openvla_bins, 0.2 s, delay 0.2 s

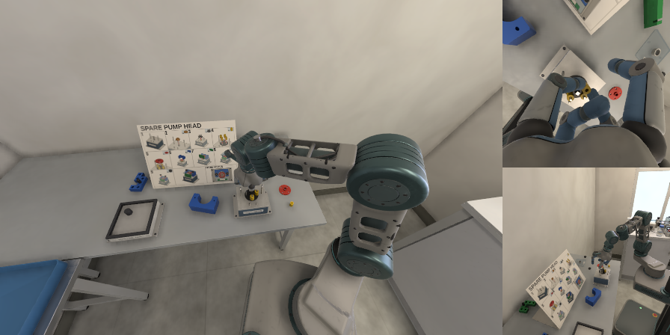R -2 63 673, 2 44 90, 99 -12 3, 11, tips 0 -15 157, 62 0 158, 0 15 159, 24 0 98. Base. Head 12 49. Camera 1544, 0 -66 -75

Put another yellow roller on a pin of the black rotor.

128 129 129 128 128 128 0 128 128 128 128 128 128 128 128 128 128 128 128 128 128 128 128 128
